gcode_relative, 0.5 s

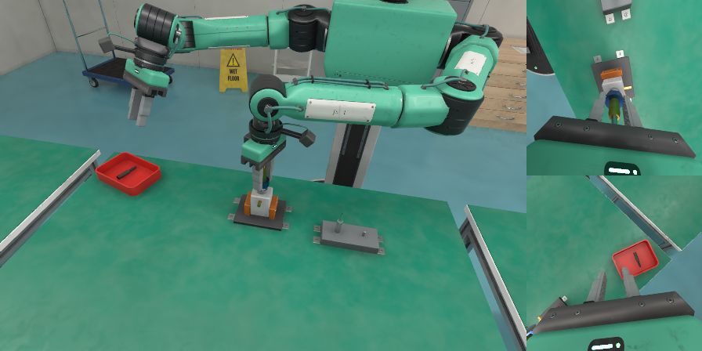R 607 -517 208, 37 -19 -91, -45 -89 1, 30. L 602 -203 110, 0 0 -100, 97 -25 0, 31. Camera 1136 -44 580, -74 -22 -63, -32 95 4

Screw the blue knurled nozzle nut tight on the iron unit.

T1 G91 G1 X0.0 Y0.1 Z0.0
T2 G91 G1 X0.0 Y0.0 Z-0.3 A0.3 B-0.1 C-58.3 S19.0
